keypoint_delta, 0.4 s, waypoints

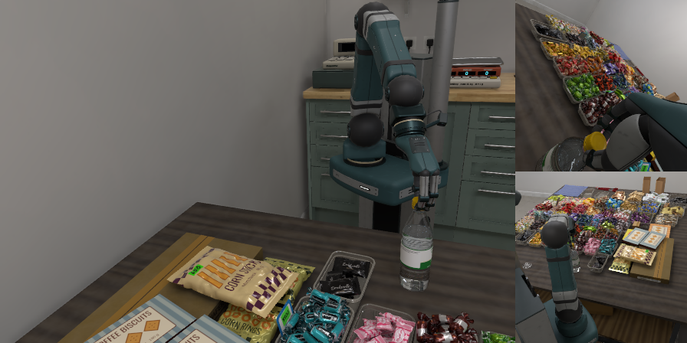R 314 388 737, 0 100 0, -5 0 -100, 24, tips 15 25 124, 21 64 125, 3 63 125. Camera 601, -3 37 93, 100 8 0

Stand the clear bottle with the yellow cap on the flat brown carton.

R490450500499500486501500514t502523493i499486495m501492497
